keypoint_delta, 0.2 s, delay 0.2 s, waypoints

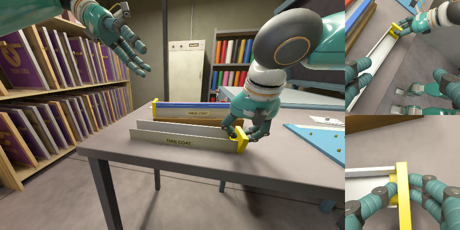R 188 169 304, 14 88 45, 97 -3 -24, 12, tips 0 -15 145, 12 15 147, -12 15 147. L -73 -22 321, 75 64 -16, 17 -42 -89, 81, tips 0 50 145, 12 -48 147, -12 -49 146. Base. Head 0 20. Camera 216, 0 34 94, 100 0 0

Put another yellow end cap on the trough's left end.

R502470500481500503511500497t500492500i500507500m500507500 L501499499500499496498503504t500500500i500499500m500500500 B500500500 E500500
